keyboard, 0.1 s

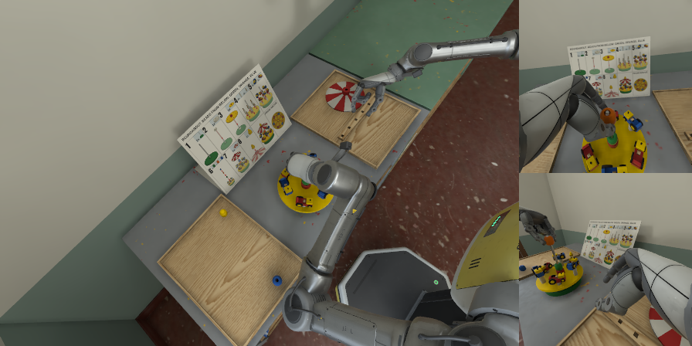R 264 840 652, -31 75 -58, -95 -18 27, 21, tips 14 24 134, 17 77 135, 7 47 80, -11 43 71. L 48 786 422, 18 89 41, 91 0 -41, 16, tips 15 -27 134, 16 -70 135, 8 -49 68, -11 -47 60. Base. Camera 1013, -11 89 45, 99 13 0

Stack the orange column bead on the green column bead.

L> f19 x15
